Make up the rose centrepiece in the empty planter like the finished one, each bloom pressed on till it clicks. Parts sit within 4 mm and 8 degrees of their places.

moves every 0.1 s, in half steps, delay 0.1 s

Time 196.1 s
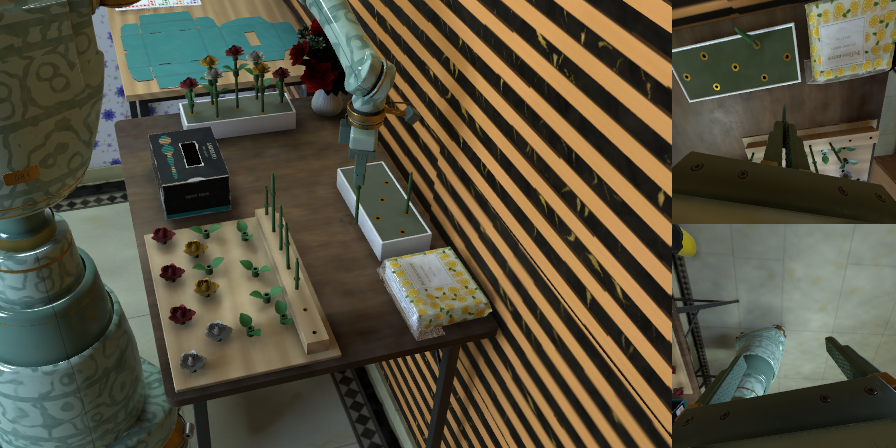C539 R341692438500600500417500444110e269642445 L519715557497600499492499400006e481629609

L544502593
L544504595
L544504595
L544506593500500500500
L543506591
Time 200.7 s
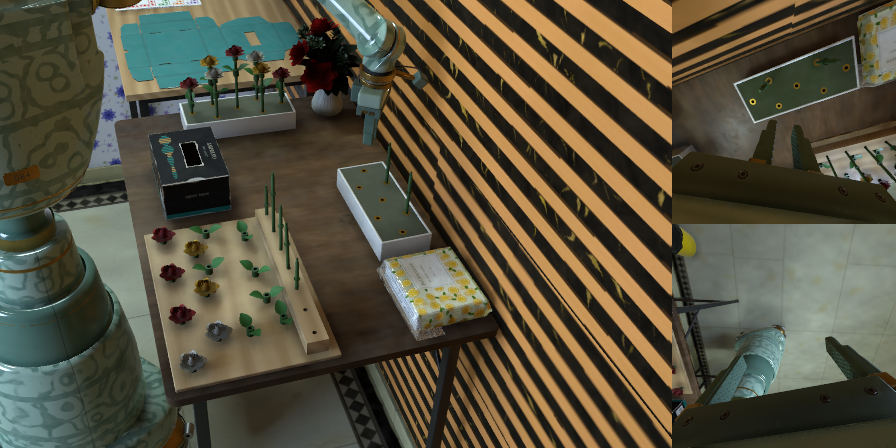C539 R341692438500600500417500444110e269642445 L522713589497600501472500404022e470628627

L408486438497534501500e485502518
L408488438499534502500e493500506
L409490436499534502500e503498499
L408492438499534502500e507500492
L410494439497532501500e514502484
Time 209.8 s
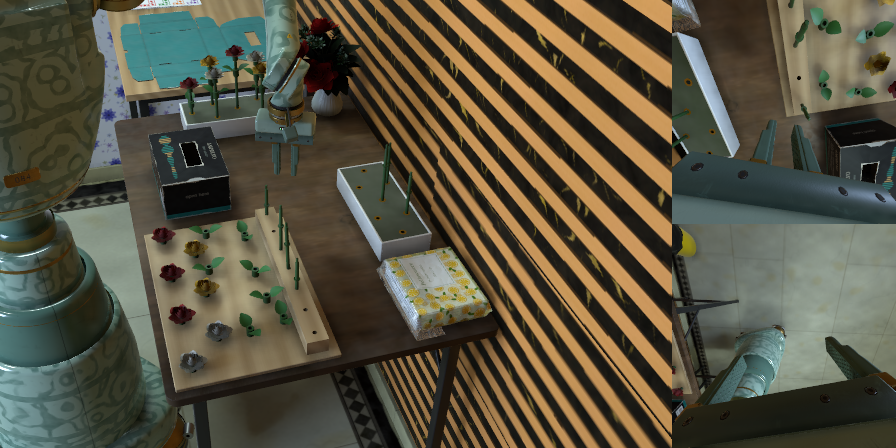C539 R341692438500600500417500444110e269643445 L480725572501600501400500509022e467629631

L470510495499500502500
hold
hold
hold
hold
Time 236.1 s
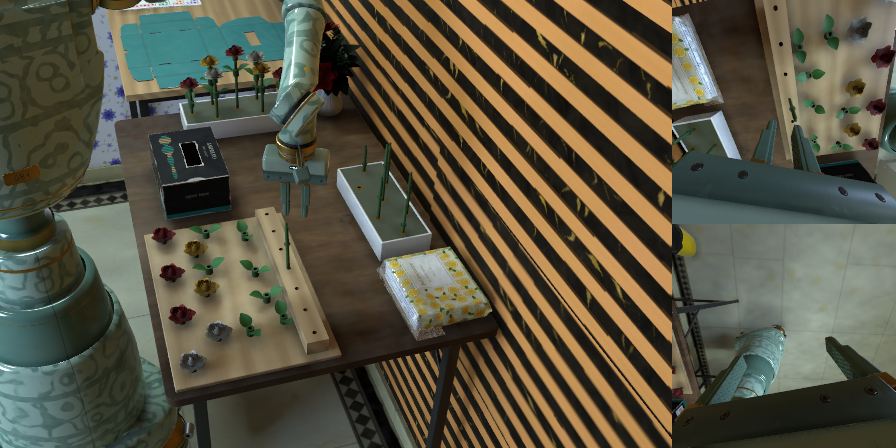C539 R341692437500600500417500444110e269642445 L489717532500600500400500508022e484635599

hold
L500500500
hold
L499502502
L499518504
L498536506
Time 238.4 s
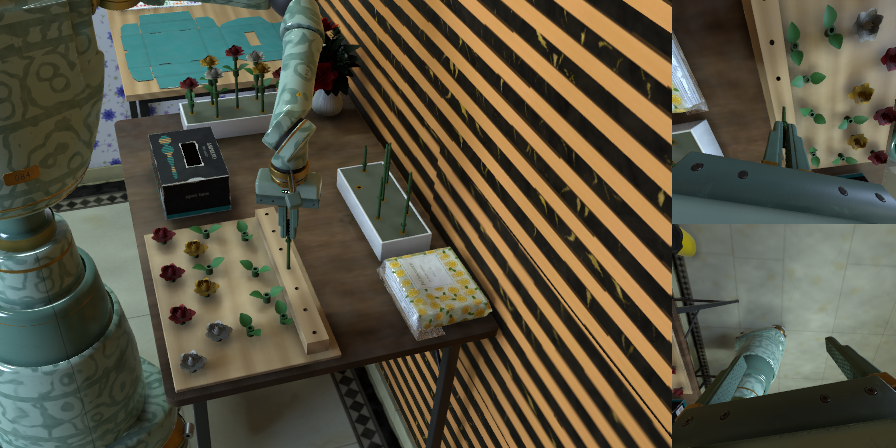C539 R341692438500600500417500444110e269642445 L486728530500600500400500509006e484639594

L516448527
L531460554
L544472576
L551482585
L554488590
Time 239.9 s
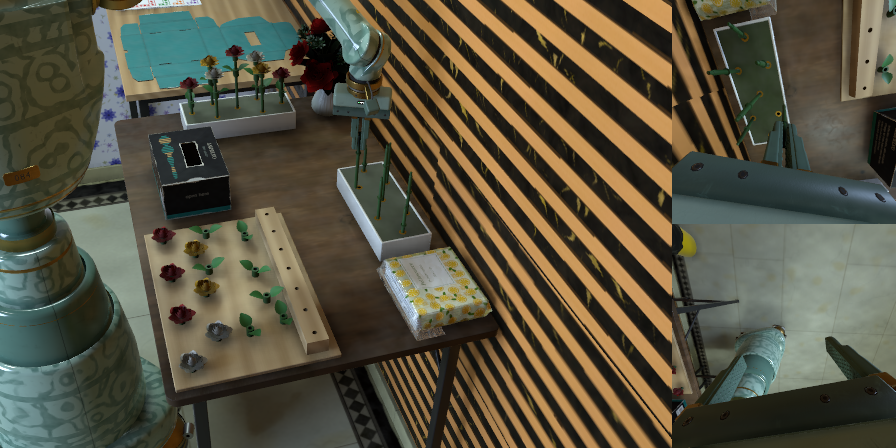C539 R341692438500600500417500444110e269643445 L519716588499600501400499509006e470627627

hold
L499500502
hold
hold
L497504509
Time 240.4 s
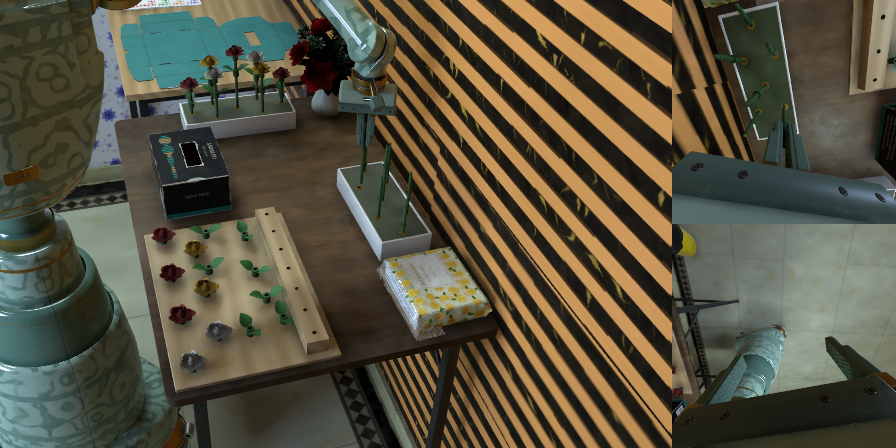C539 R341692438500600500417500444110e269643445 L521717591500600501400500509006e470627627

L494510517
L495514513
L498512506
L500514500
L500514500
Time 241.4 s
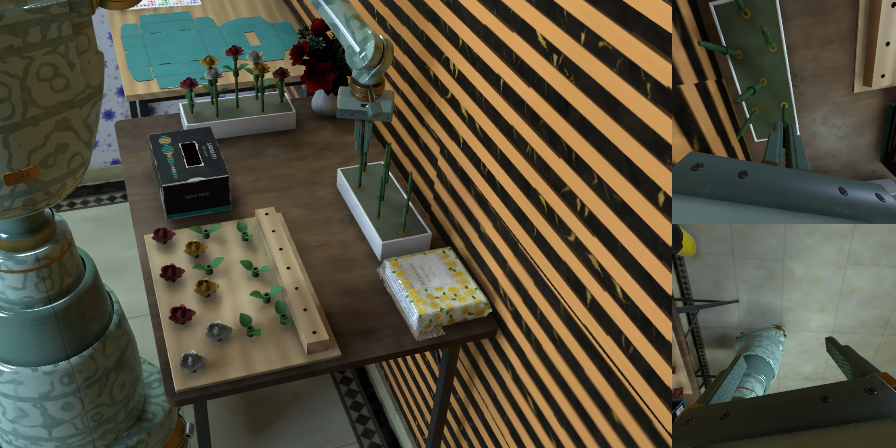C539 R341692438500600500417500444110e269643445 L521722594500600501400500509006e470627627

L499530502
L499534502
L500530500
L500520500
L499508502501500498516
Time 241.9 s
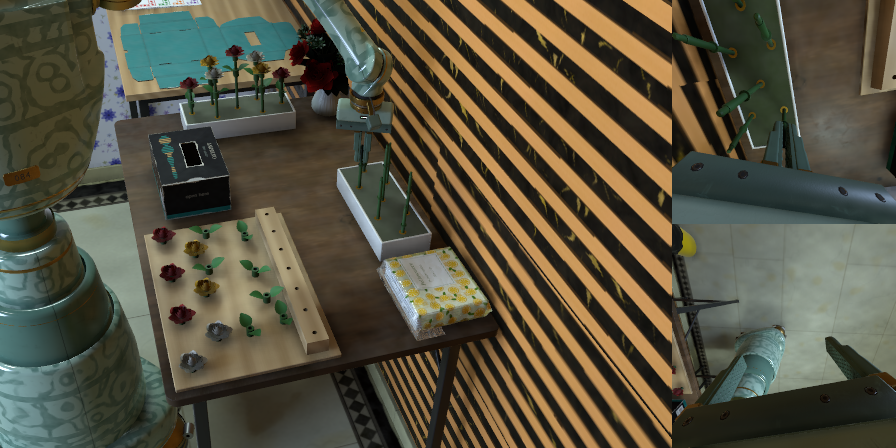C539 R341692438500600500417500444110e269643445 L521729594499600501400499509006e473629624

hold
hold
L500500500
hold
hold
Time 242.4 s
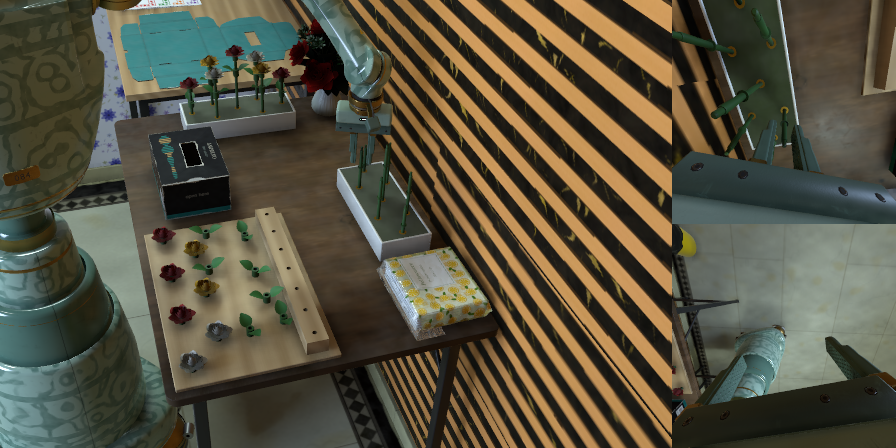C539 R341692438500600500417500444110e269643445 L521730594500600501400500509022e473629623

hold
L500484500
L500468500
L500452500
L497446497499498502508
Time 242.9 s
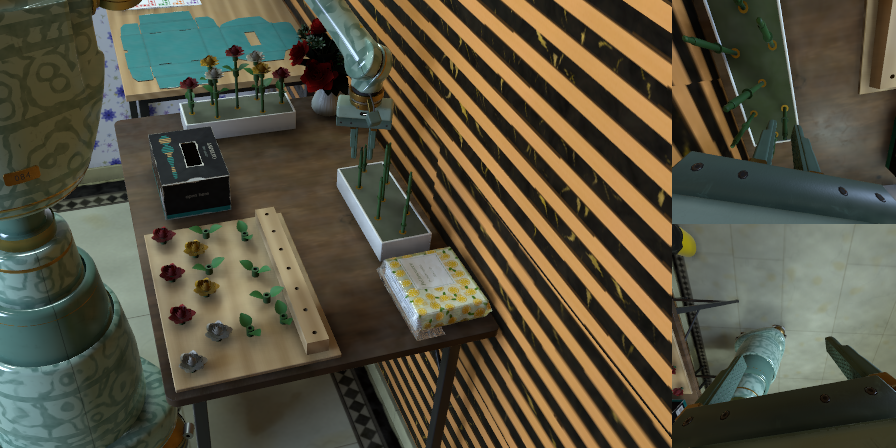C539 R341692438500600500417500444110e269643445 L521725594500600501400500509022e472628625

L484452481499488502500
L468468465500476500500
L454490451500468500500e495502509
L447510442500464500500
L446520437500464500500
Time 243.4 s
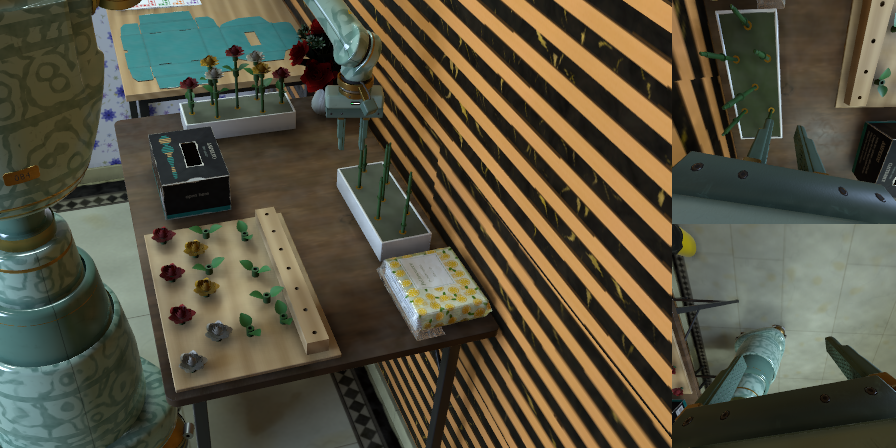C539 R341692438500600500417500444110e269643445 L515717587500600501400500493030e468626629

L446528439499464502500
L446530439499464502500
L446532439500462500500
L447532442500462500500
L449534443500464500500
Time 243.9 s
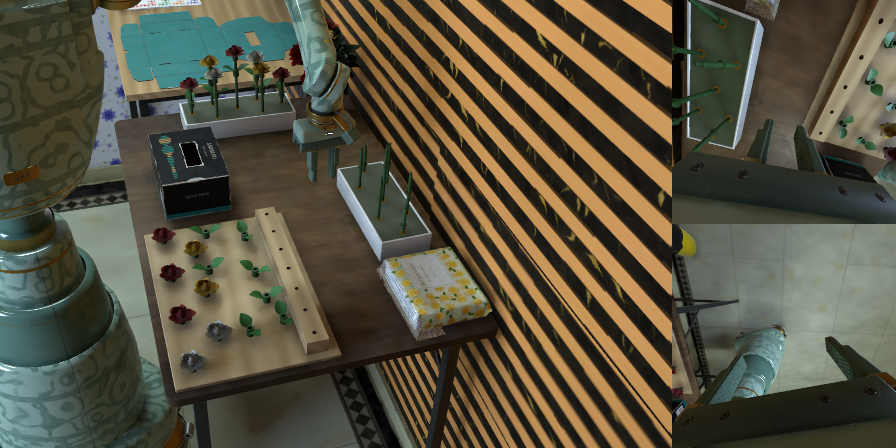C539 R341692438500600500417500444110e269643445 L499725569500600501410501457030e473628623

L449534443500464500500
L447536442498462499500
L447536442498462499500
L447534442500464500500
L450534441500464500500
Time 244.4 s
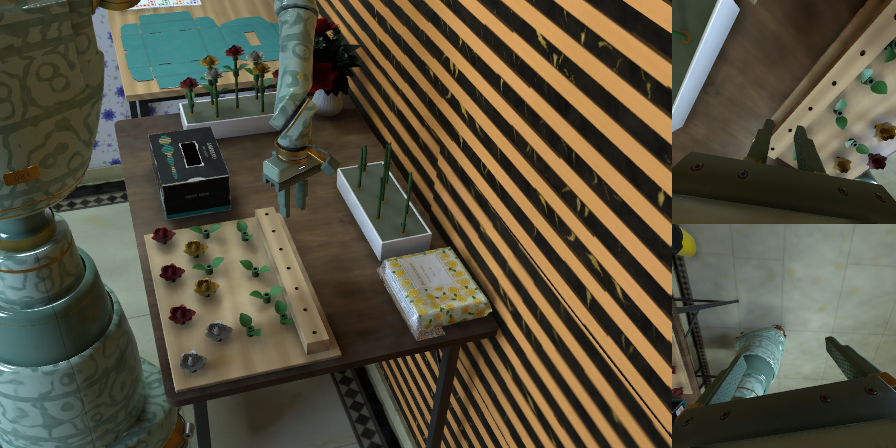C539 R341692438500600500417500444110e269643445 L485735553500600500429500429030e479635611

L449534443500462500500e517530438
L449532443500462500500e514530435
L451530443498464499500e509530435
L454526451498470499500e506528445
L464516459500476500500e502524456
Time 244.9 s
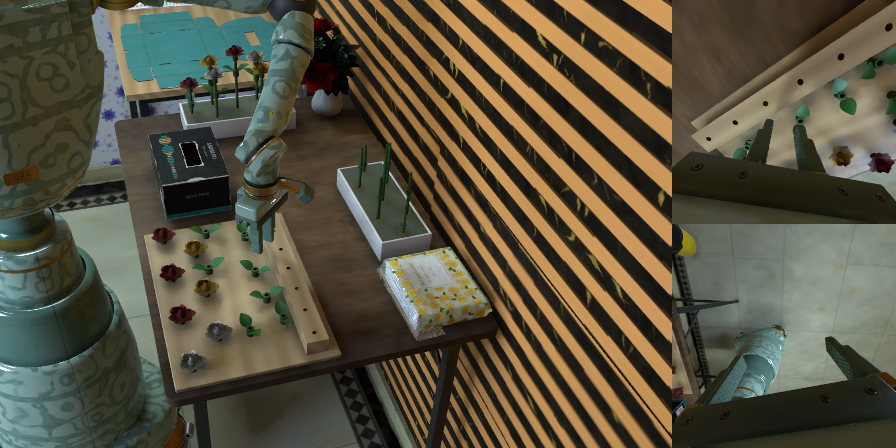C539 R341692437500600500417500444110e269642445 L472744537500600500456500410030e484643594

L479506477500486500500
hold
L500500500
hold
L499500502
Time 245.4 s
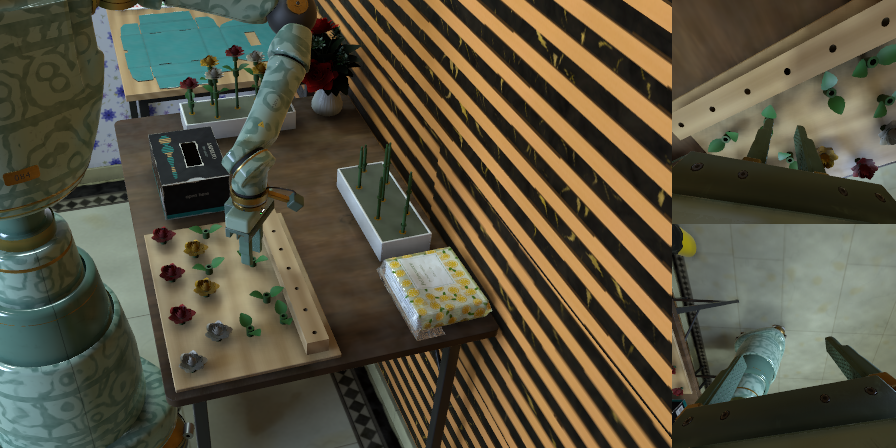C539 R341692438500600500417500444110e269642445 L468745533500600500464500407030e484646588

L496498516
L491498529500498500500
L489498534
L492500533
L495500519
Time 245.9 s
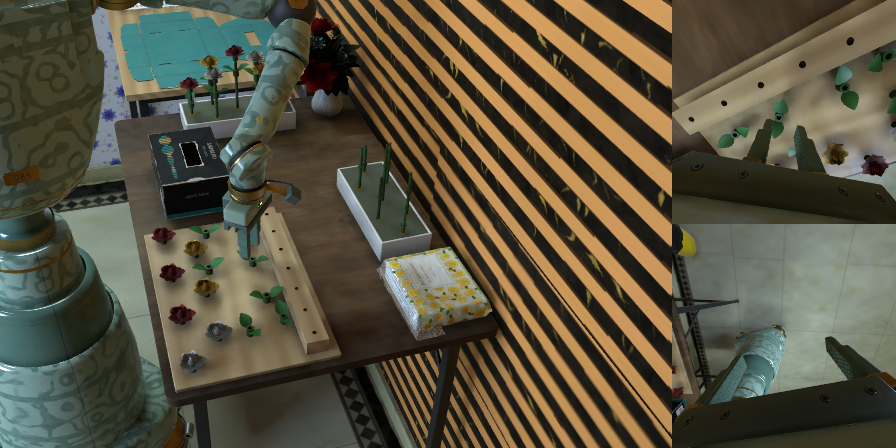C539 R341692438500600500417500444110e269642445 L466745538500600500465500406030e483646592

L497500507
L499500502
hold
L500502500
L500514500
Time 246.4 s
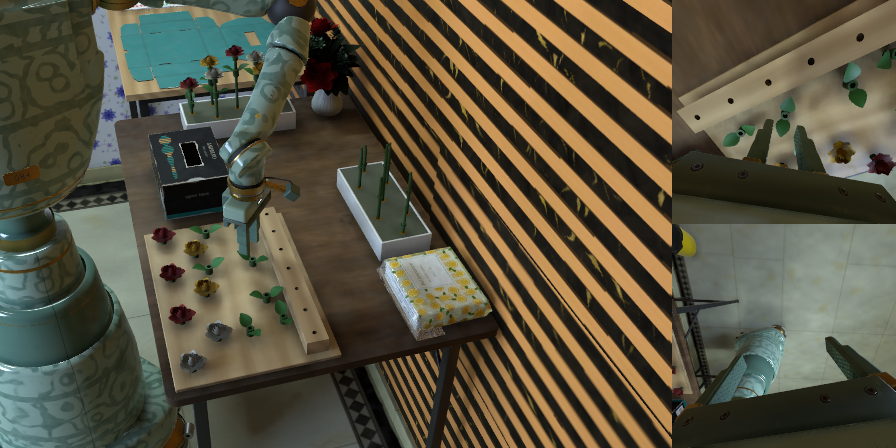C539 R341692438500600500417500444110e269642445 L466746540500600500465500406030e483645594

L500528500
L500534500
L500534500
L499526502
L499516502
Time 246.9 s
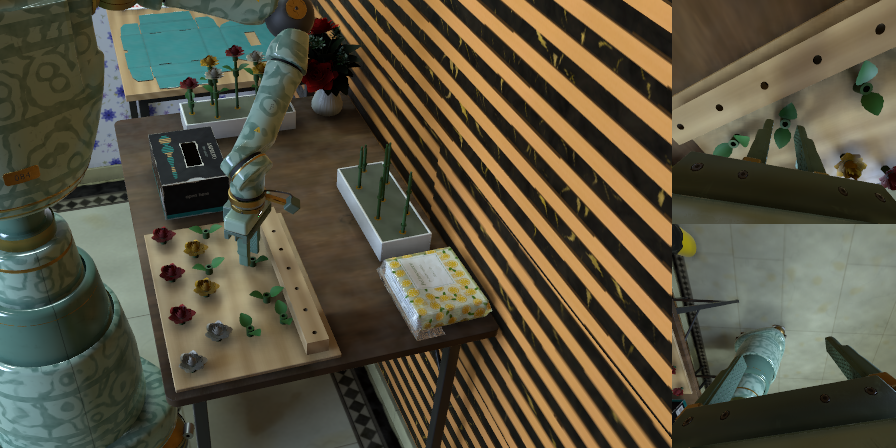C539 R341692438500600500417500444110e269642445 L466753540500600500465500406030e483649591

L499508502
hold
hold
L500500500500500500470
hold
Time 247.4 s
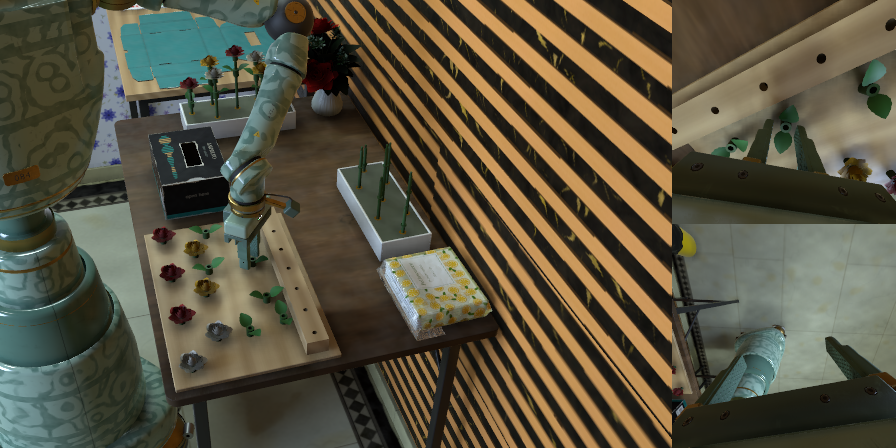C539 R341692438500600500417500444110e269642445 L466755540500600500465500406030e482650590

hold
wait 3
L498480499
L503460499500498500500
L524442505499490497500
L547434511499482497500
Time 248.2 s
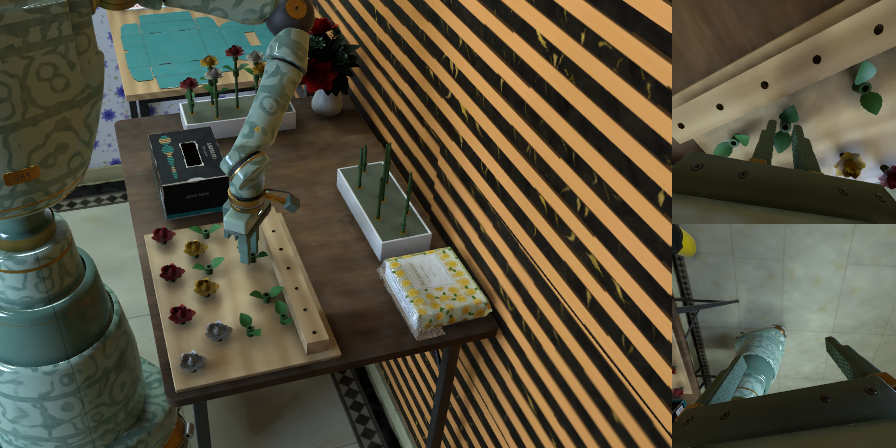C539 R341692438500600500417500444110e269643445 L466752540500600500465500406022e483648592

L568436517500478496500
L585444519498476493500
L593450520498476493500
L594454522500476494500
L596460523500474494500
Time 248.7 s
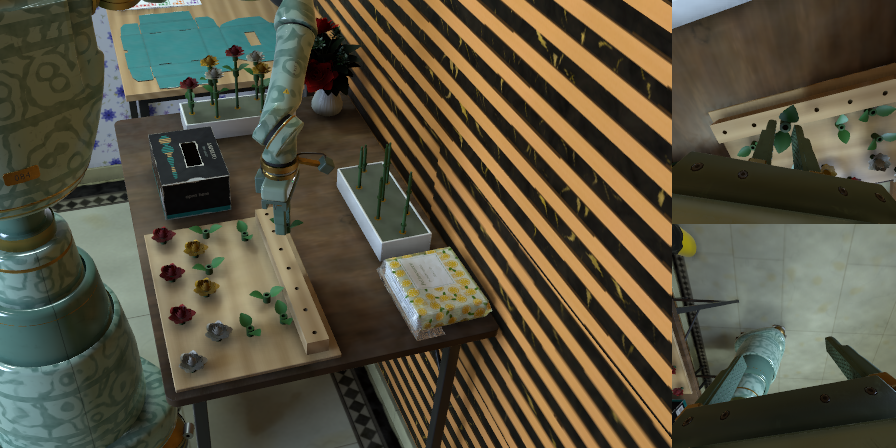C539 R341692438500600500417500444110e269643445 L485735544505600499485500401022e482638604

L599464522498474493500
L598466524500476494500
L600468524500476494500
L600472522501476492500
L602478525501476492500
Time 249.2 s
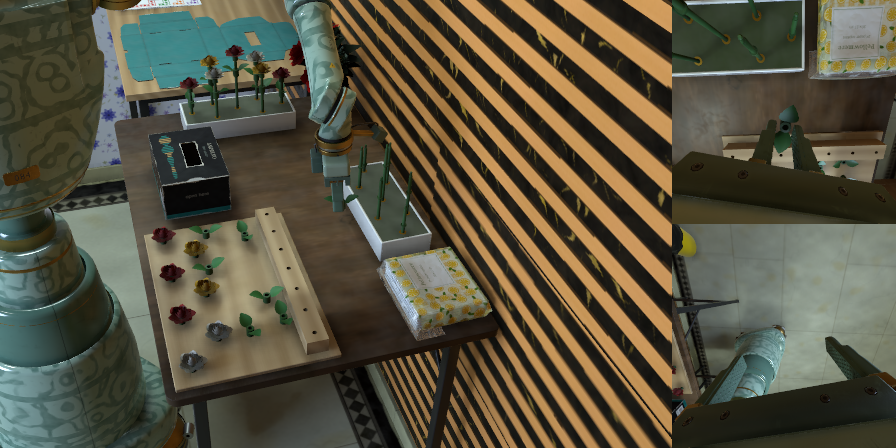C539 R341692438500600500417500444110e269642445 L511725551510600500508500400022e481634608

L602482525501476492500
L598488524503478493500e510502467
L580494519502482494500e511504464
L559500513502486494500e510508467
L531502507501492496500e505506481
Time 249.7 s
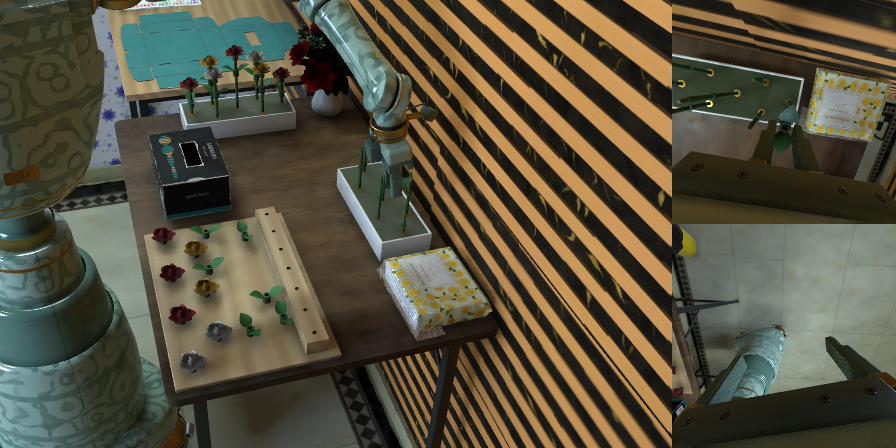C539 R341692438500600500417500444110e269643445 L537721557514599504529500404022e483635601

hold
hold
hold
L493514491
L490526481497498501500
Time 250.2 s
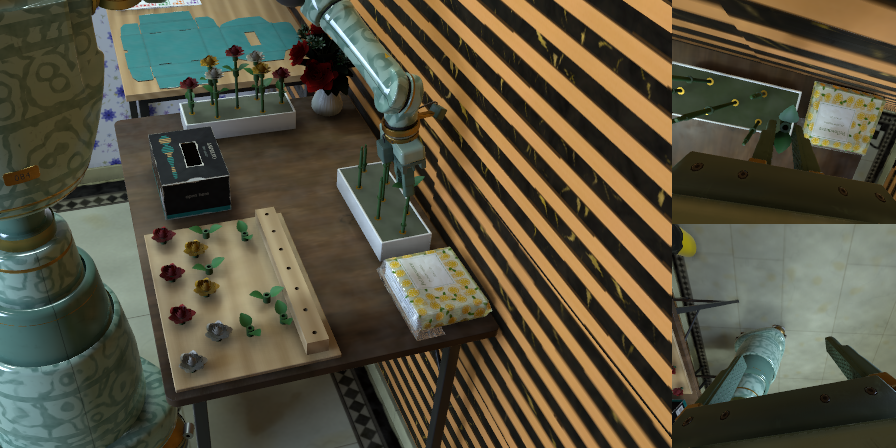C539 R341692438500600500417500444110e269643445 L541721558516599505532500405022e484636599

L492528486
L498524495
L500526500
L499526502
L499516502
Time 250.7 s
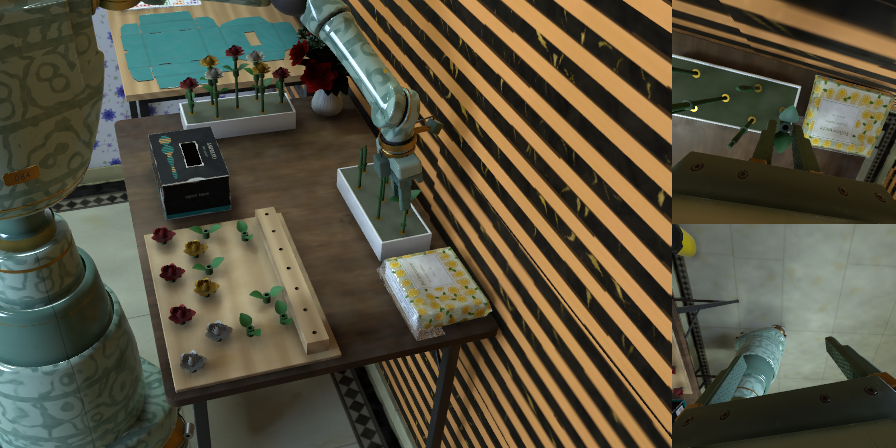C539 R341692438500600500417500444110e269643445 L540729555515599504533499406022e484639595

hold
hold
hold
hold
L502502501497500514500
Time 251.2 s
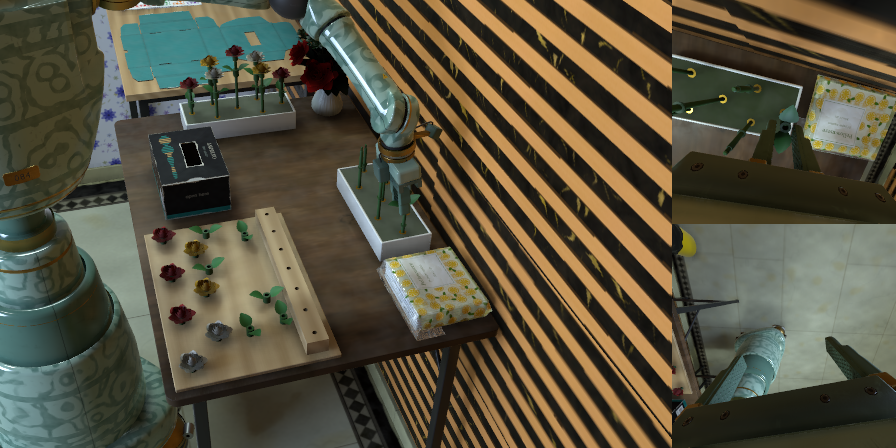C539 R341692438500600500417500444110e269643445 L540731556515599504533499406022e484640594

L502504501493500525500
L500514500492500522500
L500526500494500515500
L500534500497500507500
L500536500
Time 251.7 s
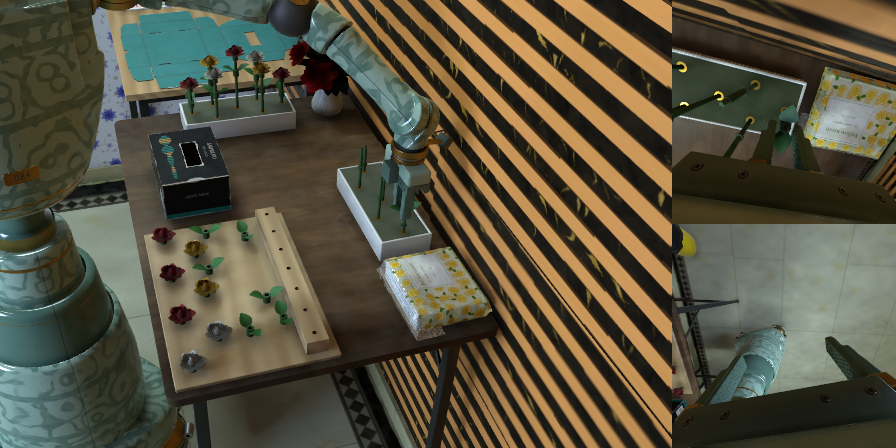C539 R341692438500600500417500444110e269643445 L540735556499600499533500406022e484645587

L500526500
L500512500500500500510
L500502500500500500508
hold
hold
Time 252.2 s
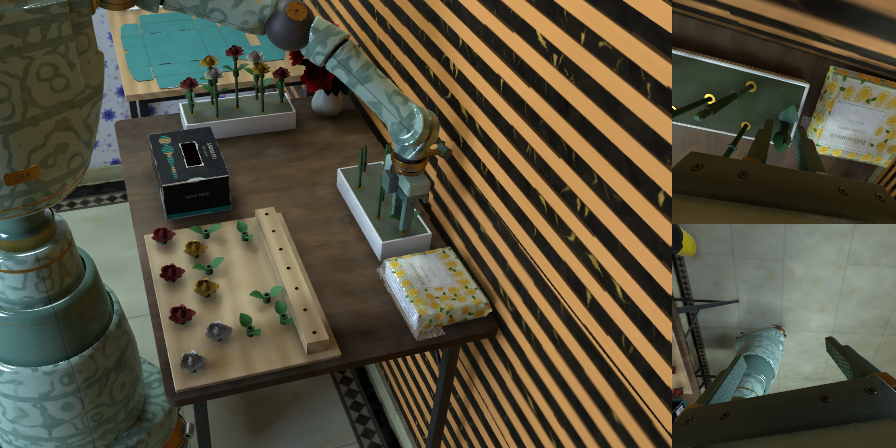C539 R341692438500600500417500444110e269643445 L540740555498600499533500406030e483650583

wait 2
L499482502
L499464502
L499446502
L495438496500502500500
L474452478500514500500
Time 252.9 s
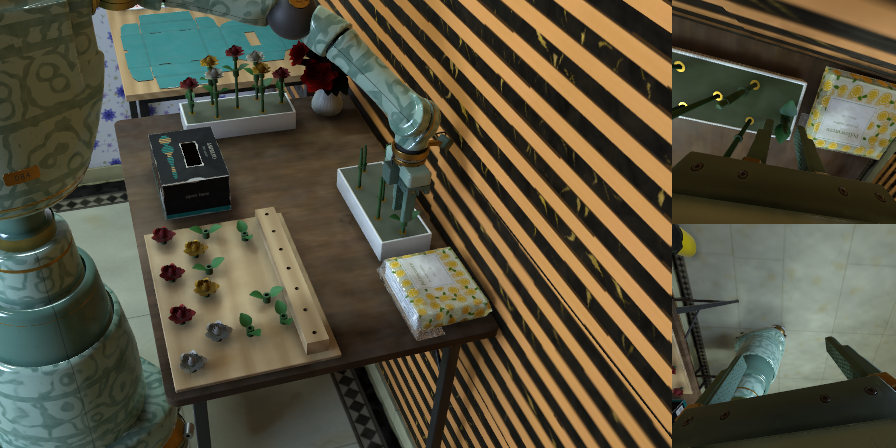C539 R341692438500600500417500444110e269643445 L540733556499600499533500406030e484645587

L452472457500526500500
L438492443500534500500e501480509
L431502438499536502500
L430508436499536502500
L430512436502536501500
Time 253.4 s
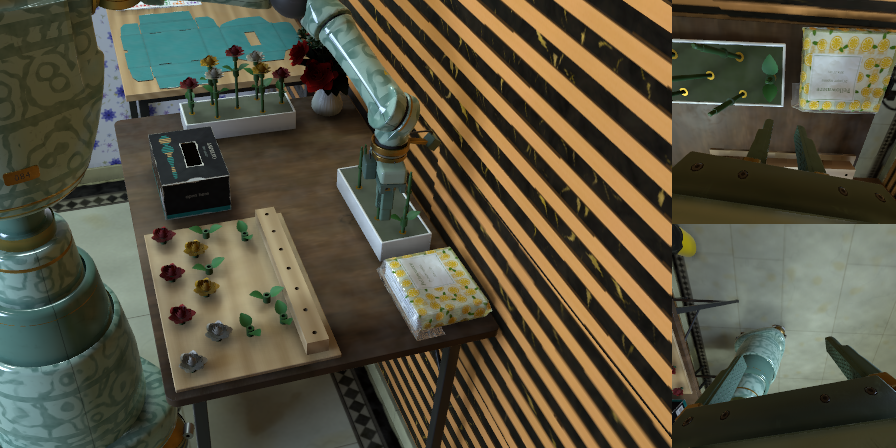C539 R341692438500600500417500444110e269642445 L528726544499600499510499401030e485638592

L430514436500536500500
L431516438500538500500
L431518438499538502500
L431520438499536502500
L431520438500536500500
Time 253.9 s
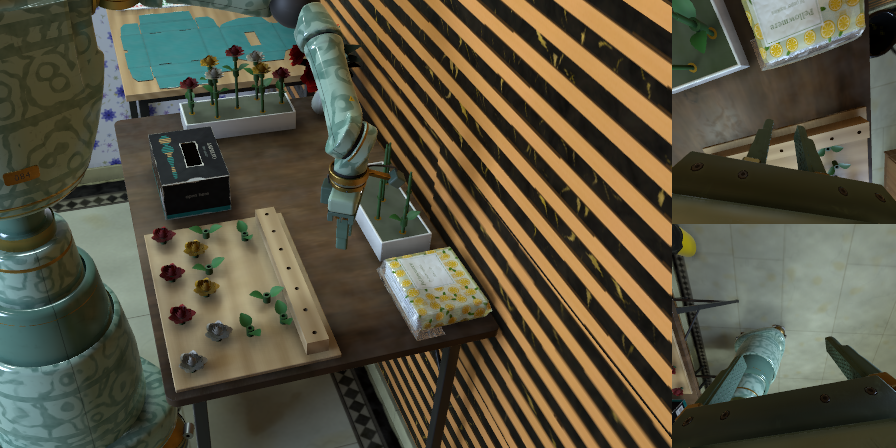C539 R341692438500600500417500444110e270642445 L509730527499600500476500403030e485641586

L431520438500536500500
L433522439500536500500e496514447
L434522437498536499500e494514442
L434524437498538499500
L432526441500538500500
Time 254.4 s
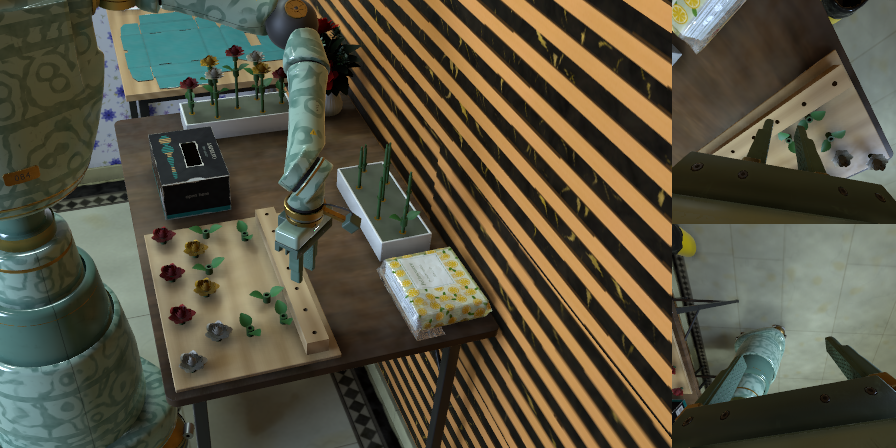C539 R341692438500600500417500444110e269643445 L491736510500600500445500417030e484645572

L434528441500536500500
L437528440498534499500
L446526450498530499500
L458522463500524500500
L477512481
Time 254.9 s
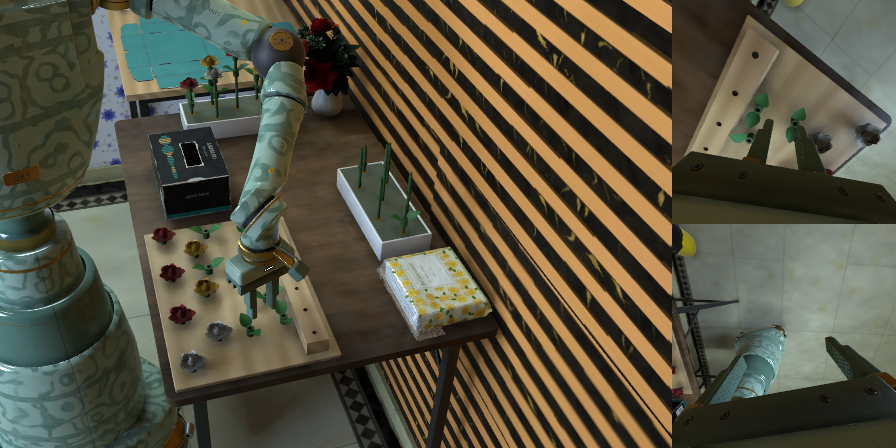C539 R341692437500600500417500444110e269642445 L474744494500600500421500439030e479653556

L491504495499504502500
hold
L502498501
L502500501
L502512501
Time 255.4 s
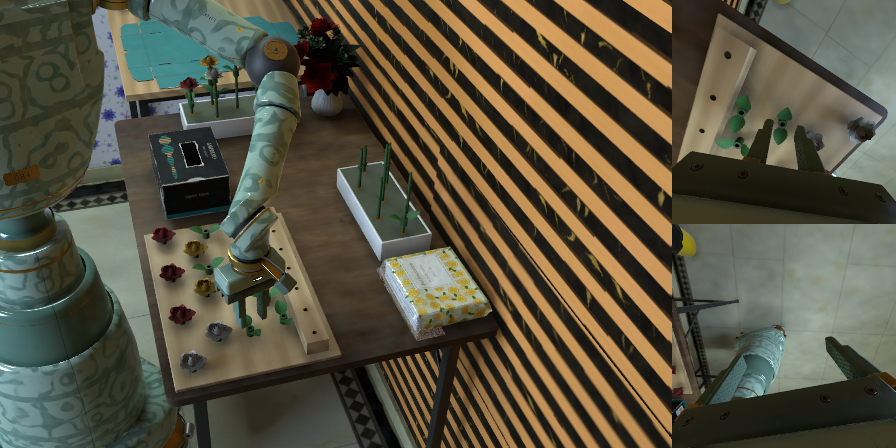C539 R341692438500600500417500444110e269642445 L471746491499600500417500444030e477654554

L501526503498498499500
L499532502
L500532500
L500524500
L500516500
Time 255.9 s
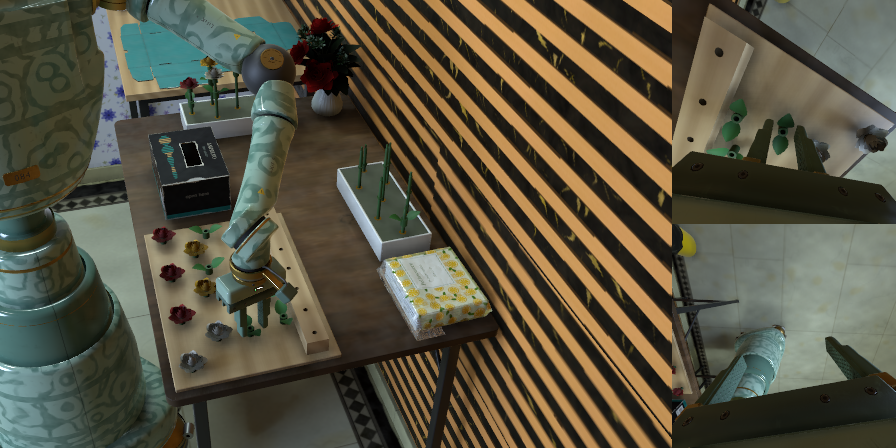C539 R341692438500600500417500444110e269642445 L472752491500600500418500443030e475658553

L499508502
hold
L500500500
L500500500501500498470
hold
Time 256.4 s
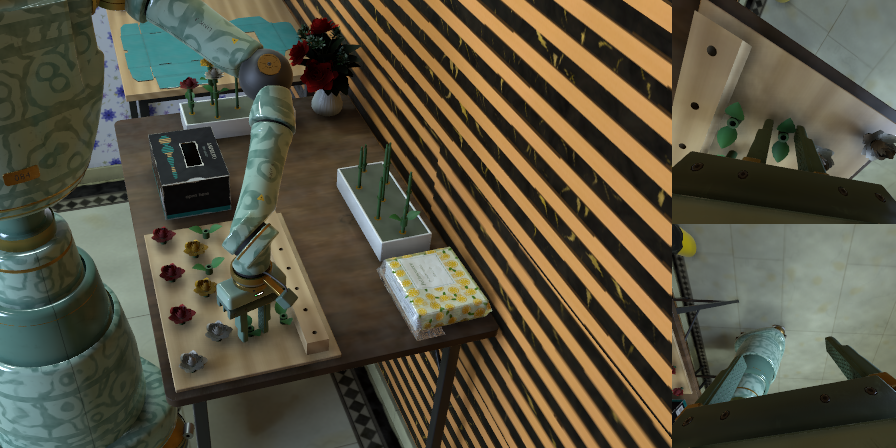C539 R341692438500600500417500444110e269642445 L472755491500600500418500443030e475659552

hold
hold
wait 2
L500480500
L502460507
L513450533498490499500
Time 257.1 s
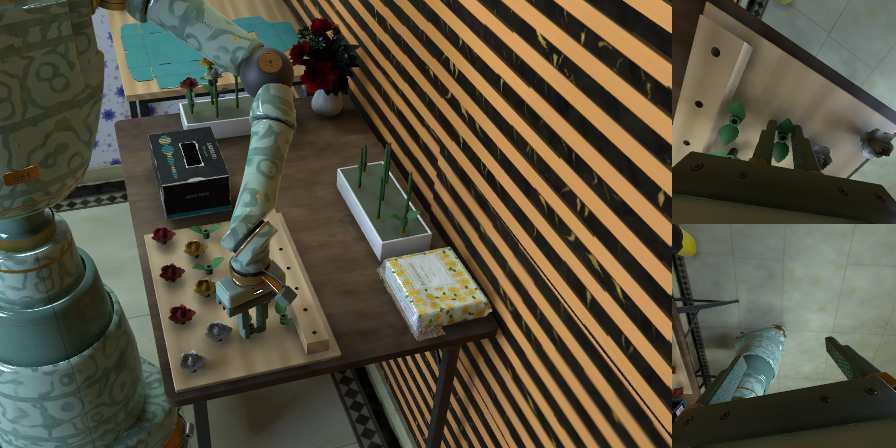C539 R341692437500600500417500444110e269643445 L472752491501600500418500443022e475659552

L528448562498478499500e539454568
L538450582498472499500
L541452590498470499500
L542454593498470499500
L542458594499470497500
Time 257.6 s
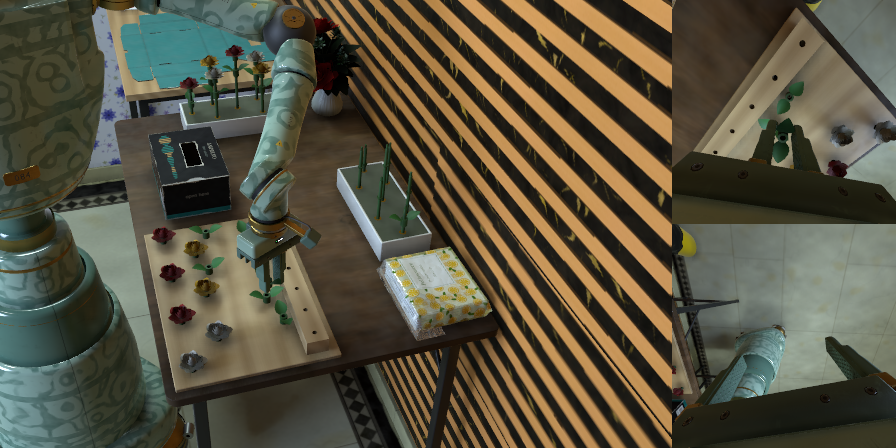C539 R341692438500600500417500444110e269643445 L480739510502600497432500427022e484648571

L544460595499468497500
L544460595499468497500
L544462595499470497500
L544464595499470497500
L544466595500470496500
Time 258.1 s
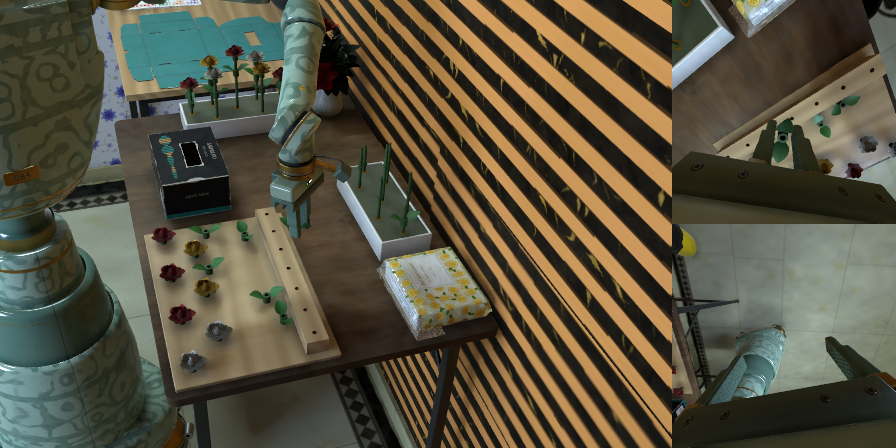C539 R341692438500600500417500444110e269643445 L492728535506600496455499411022e484638598

L545466596500470496500
L545468598500470496500
L545470598500470496500
L545472598500470496500
L545474598500470496500
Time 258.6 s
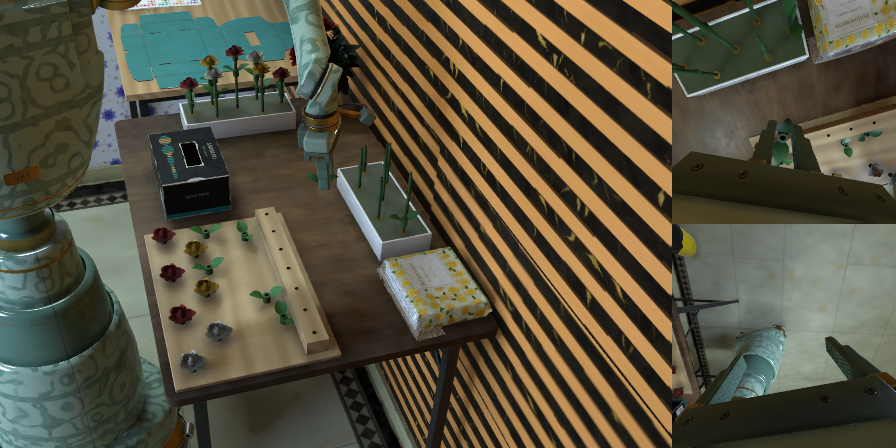C539 R341692438500600500417500444110e269643445 L504719562511599498482499402022e475629620

L547476598501470496500e461482554
L546478600501470496500e461490547
L546482600500470496500
L546486600500470496500
L548492601501470496500
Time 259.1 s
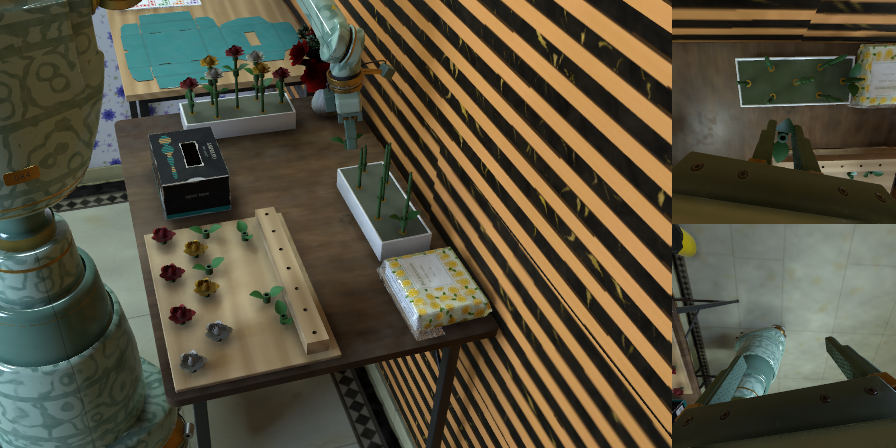C539 R341692438500600500417500444110e269643445 L516714589514599500510499401022e465624633

L545498598501470496500
L536504582501476496500
L527508559501482496500
L513506533
hold
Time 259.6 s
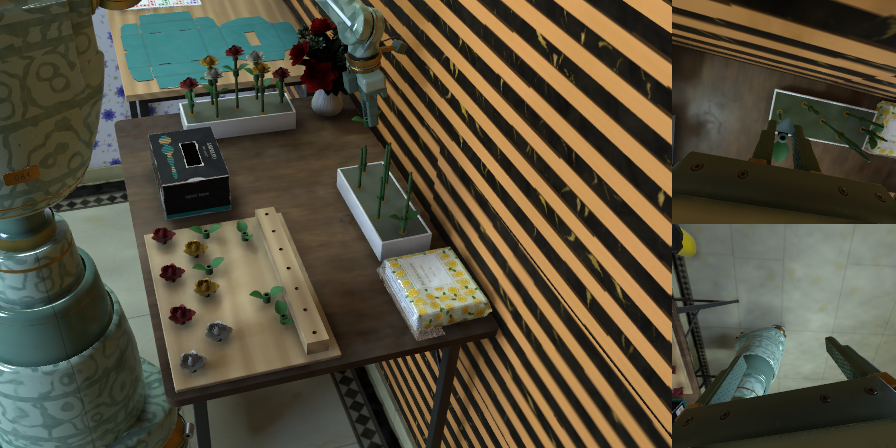C539 R341692438500600500417500444110e269643445 L526715610516599504532499405022e462623636

hold
hold
hold
L500500500
L500514500
L496540499501502503500e513514488
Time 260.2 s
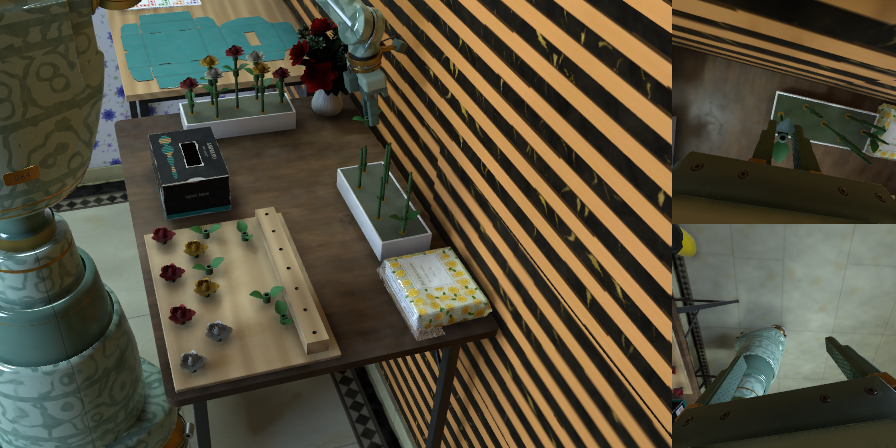C539 R341692438500600500417500444110e269643445 L526715610516599505532499405022e462623636

L496556499501504503500e520520482
L500554500
L500546500
L498536499
L498524499
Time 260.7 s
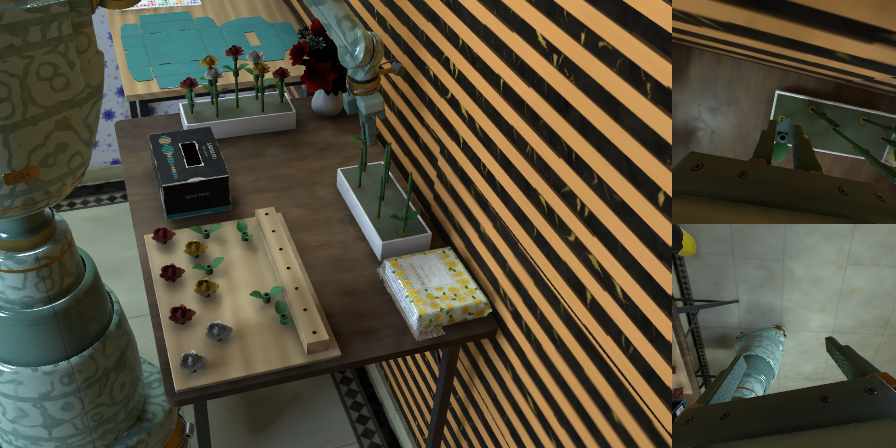C539 R341692438500600500417500444110e269642445 L526728610515599505530500405022e467626631

L499510502
hold
hold
hold
hold
L500504500495500513500
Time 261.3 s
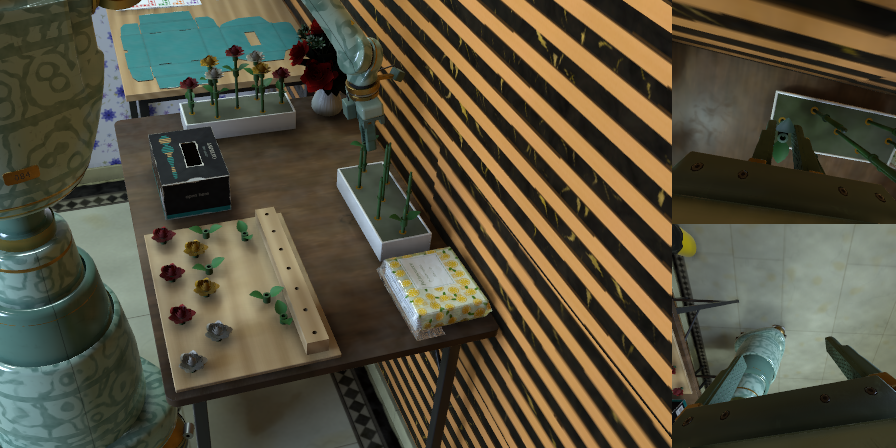C539 R341692438500600500417500444110e269642445 L525730610515599505530500405022e468627629

L502510501493500525500
L502518501492500522500
L503526499494500515500
L502534501497500507500
L502536501
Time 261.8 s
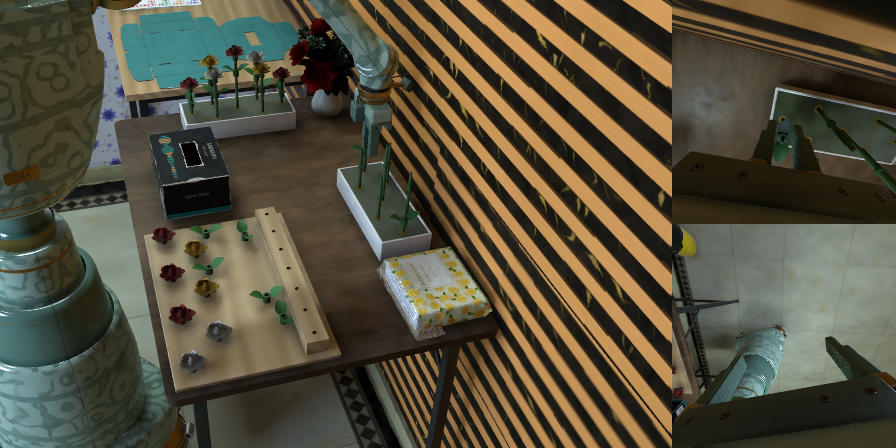C539 R341692438500600500417500444110e269642445 L526734610500600500530500405022e473631622

L500526500
L499512502500500500510
L497502501500500500508
hold
L500500500
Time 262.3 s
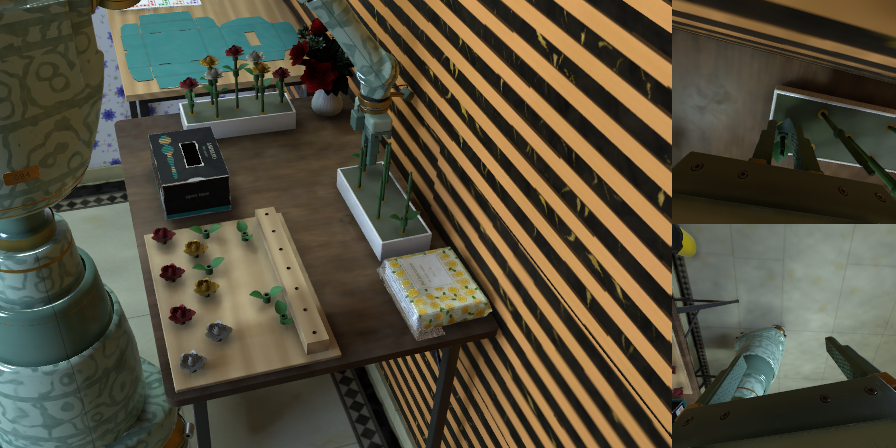C539 R341692438500600500417500444110e269642445 L526740610498600499530500405022e476633617

hold
hold
hold
hold
hold
L500482500
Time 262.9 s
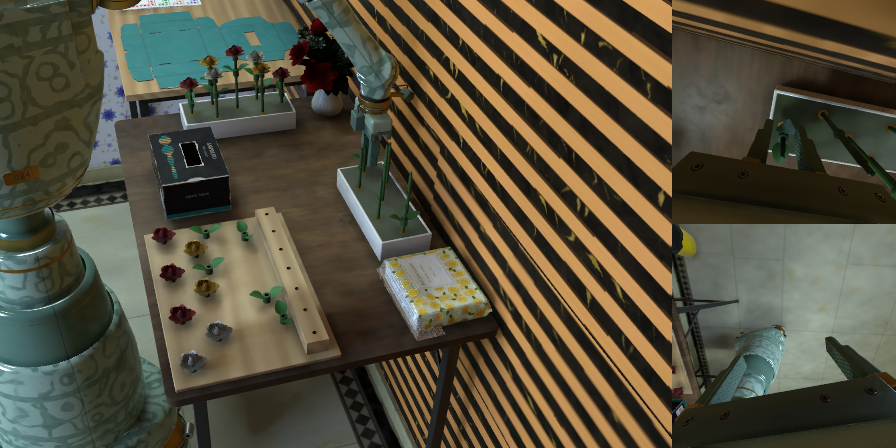C539 R341692438500600500417500444110e269642445 L526740610499600499530500405030e476633617

L500464500
L500446500
L494438498500502500500
L477444487500514500500
L460458476500526500500
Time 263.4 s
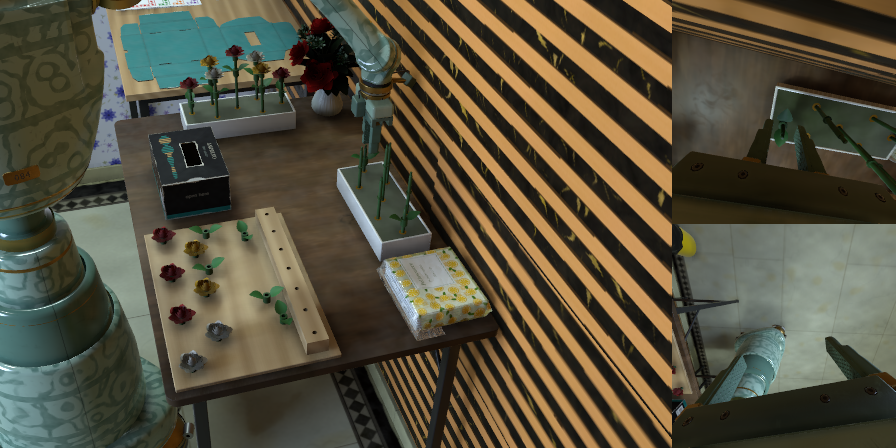C539 R341692438500600500417500444110e269642445 L526730610499600499529500404030e471629625

L445474469500532500500
L434490465499536502500
L431502462499536502500
L432510460499536502500
L434512460500536500500
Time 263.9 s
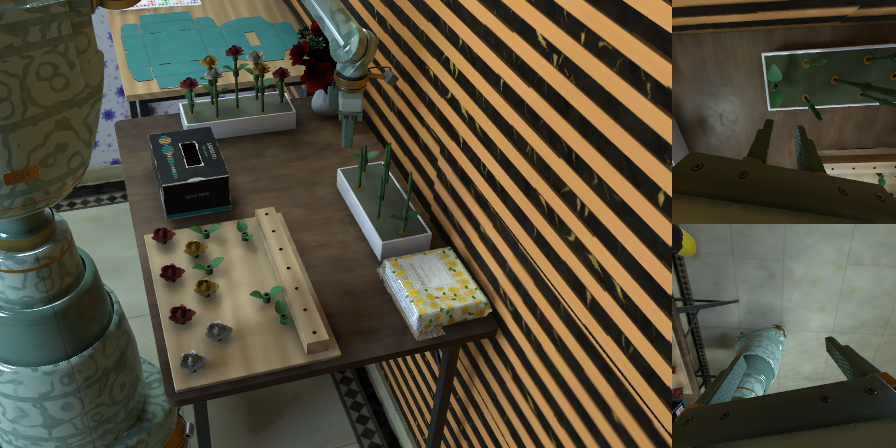C539 R341692438500600500417500444110e270642445 L511724602499600500500500400030e464624634

L434514460500536500500
L434518460499536502500
L434520458499536502500
L437520457499536502500
L439520458500536500500
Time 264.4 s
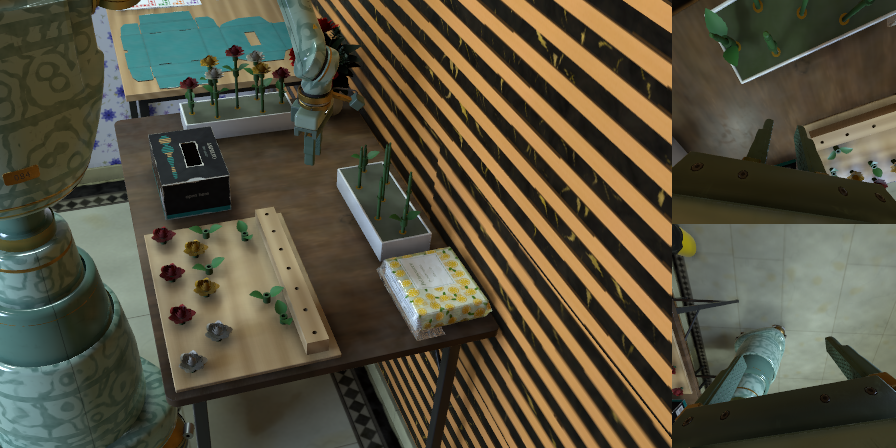C539 R341692438500600500417500444110e270642445 L494728591499600500467500406030e464623634

L441522457500534500500
L440524454499534502500
L443526453499536502500
L445526452498536499500
L449526449498536499500
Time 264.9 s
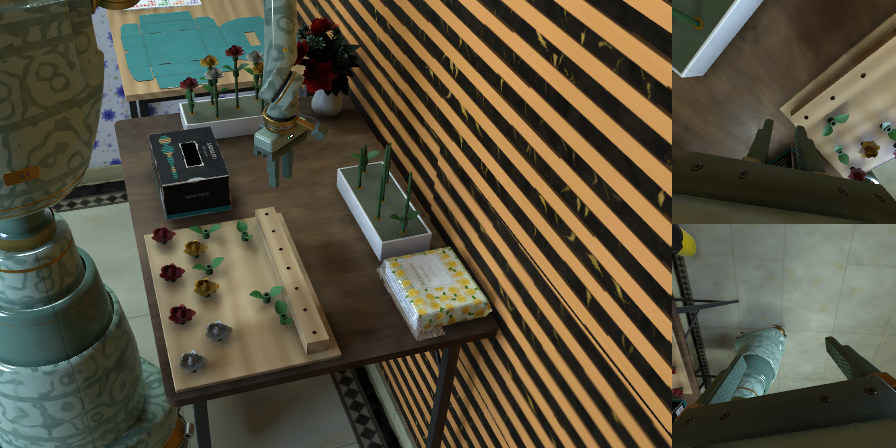C539 R341692438500600500417500444110e269642445 L479734580499600501441500419030e470627627

L451528448500536500500
L456528445500536500500
L460528442500534500500
L471526446500530500500
L483520455499526502500
